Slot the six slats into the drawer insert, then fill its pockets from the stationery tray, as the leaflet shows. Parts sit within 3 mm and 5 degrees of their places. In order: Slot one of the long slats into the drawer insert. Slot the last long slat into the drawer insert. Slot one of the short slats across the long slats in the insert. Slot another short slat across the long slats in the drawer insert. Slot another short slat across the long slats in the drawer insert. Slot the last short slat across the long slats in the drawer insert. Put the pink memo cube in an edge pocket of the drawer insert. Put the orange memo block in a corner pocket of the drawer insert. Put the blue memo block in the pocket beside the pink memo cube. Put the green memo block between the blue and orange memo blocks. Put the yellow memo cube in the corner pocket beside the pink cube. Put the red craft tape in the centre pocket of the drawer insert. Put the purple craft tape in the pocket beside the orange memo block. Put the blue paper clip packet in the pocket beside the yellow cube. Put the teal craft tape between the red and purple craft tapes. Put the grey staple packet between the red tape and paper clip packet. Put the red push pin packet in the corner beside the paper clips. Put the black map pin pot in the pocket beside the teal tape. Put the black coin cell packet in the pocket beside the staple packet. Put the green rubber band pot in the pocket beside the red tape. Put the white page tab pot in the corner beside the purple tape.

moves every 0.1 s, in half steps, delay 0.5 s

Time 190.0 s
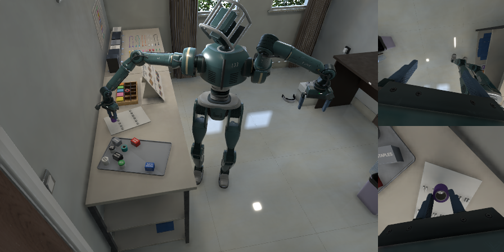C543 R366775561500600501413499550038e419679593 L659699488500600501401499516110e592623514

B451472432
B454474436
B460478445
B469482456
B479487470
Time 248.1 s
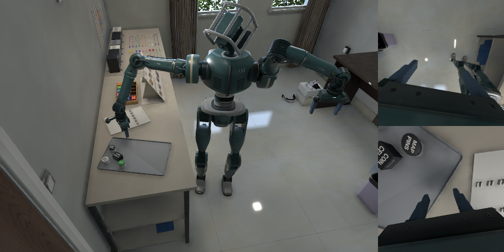C543 R391781525499600499442500581058e424672567 L671699480500600500400500507110e602623499

R483524478
R494518494
hold
hold
hold
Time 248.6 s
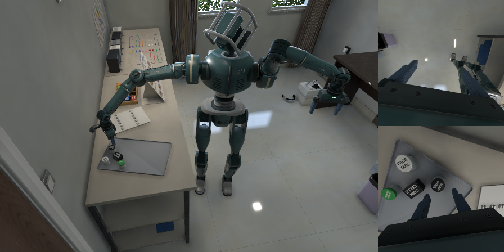C543 R375779503500600500439500579053e424691553 L671699480500600500400500507110e602623499

hold
hold
hold
R499502501
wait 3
R503518500500500497500
R504536499499500496500
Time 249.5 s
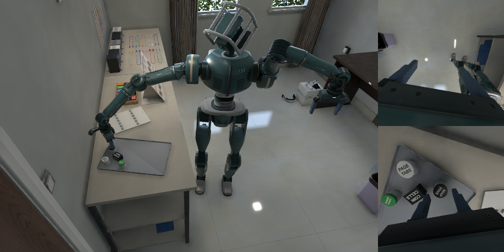C543 R374782502499600500439500579053e425696548 L671699480500600500400500507110e602623499

R504538499
R500528500
R501516501
hold
hold
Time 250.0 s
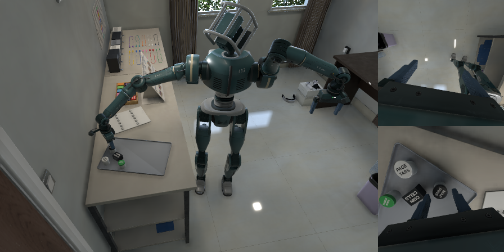C543 R374785502501600500439501579053e425697547 L672699480500600500400500507110e602623499

hold
R500500500500500500460
R500500500500500500460
R500500500500500500460
R500500500500500500460
R500500500500500500490
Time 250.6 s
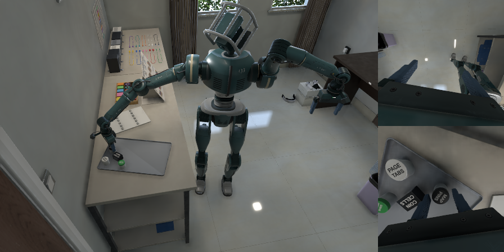C543 R374790502501600499439501579053e427702544 L671699480500600500400500507110e602623499

R500500500500500500490
R500500500500500500490
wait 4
R499480499
R499456499
R499432501
R506422506
R529438525
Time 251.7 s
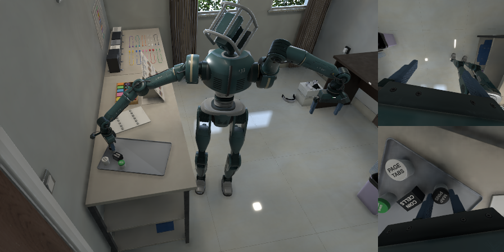C543 R374790502501600499439501579038e427702544 L671699480500600500400500507110e602623499

R555460547500498497500
R573478565500496497500
R588492576
R592500580501496499500e515420559
R586502578e518436551
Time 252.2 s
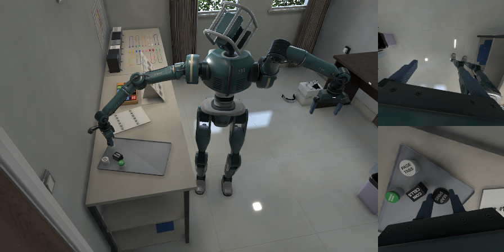C543 R375777503501600499439501579038e424692551 L671699480500600500400500507110e602623499

R569506561500498500500
R540514536500498500500
R517516517
R506510506
hold
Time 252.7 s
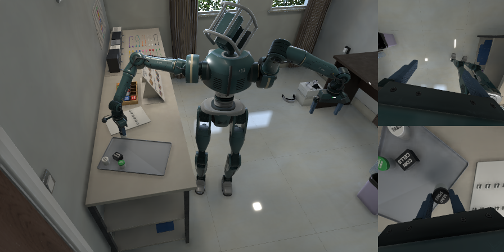C543 R394771520500600500436500577038e425669569 L671699480500600500400500507110e602623499

hold
hold
B498499499
B492497497
B484493494
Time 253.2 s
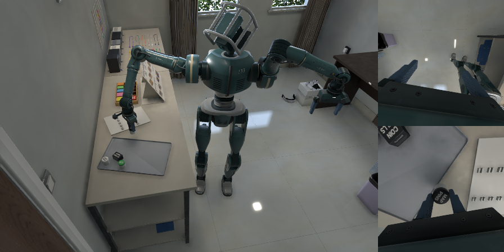C543 R405774529500600500435500576038e427663574 L671699480500600500400500507110e602623499

B475490491
B467486488
B460483486
B454481484
B448479482
